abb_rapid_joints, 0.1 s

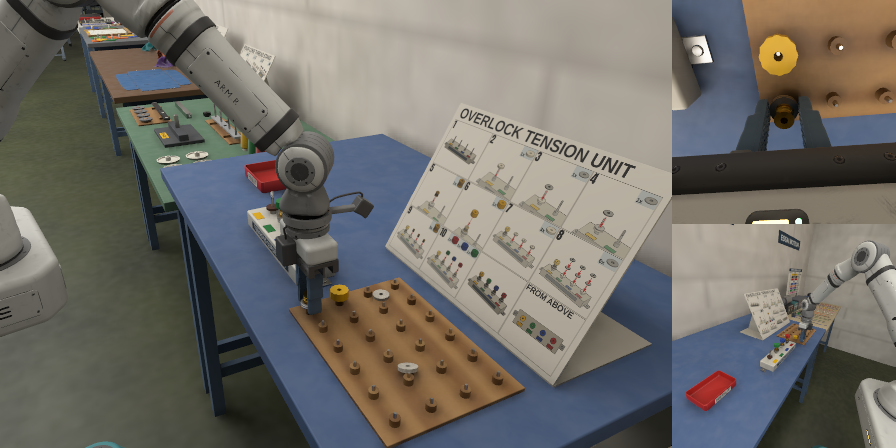R joints 46 41 97 0 43 -35, 456 -406 30, 0 0 -100, -19 -98 0, 27. Torso joints 530. Camera 79 -982 497, 54 72 -44, 80 -60 -1
MoveAbsJ [45.7,40.6,96.5,-0.1,43.1,-34.7], vmax, fine, tool0;
g_MoveTo 27.4;
Set_torso [530.0];

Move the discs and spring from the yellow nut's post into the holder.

MoveAbsJ [45.7,41.0,96.5,-0.1,42.8,-34.7], vmax, fine, tool0;
g_MoveTo 23.5;
